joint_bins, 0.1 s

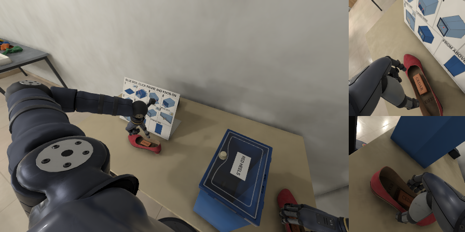R joints 69 58 -105 84 127 -51 -96, 447 -282 40, 0 0 -100, -15 99 0, 66, tips 15 6 124, 21 87 125, 4 88 125, -12 88 122, -28 86 109. L joints 68 90 -97 120 59 -80 137, 339 464 118, 4 -27 -96, 15 -95 28, 54, tips 15 1 124, 15 -94 126, 6 -44 74, -10 -40 66, -21 -39 59. Torso joints 741. Base. Head 39 45. Camera 113 51 695, 55 44 -71, 63 -78 0

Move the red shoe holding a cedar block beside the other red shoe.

128 128 128 128 128 128 128 152 128 129 128 128 127 128 128 127 128 128 130 128 128 126 128 128 128 128 128 128 128 128 145 128 128 128 128 128 128 128 128 128 128 128 128 128 128 128 128 128 128 128 128 128
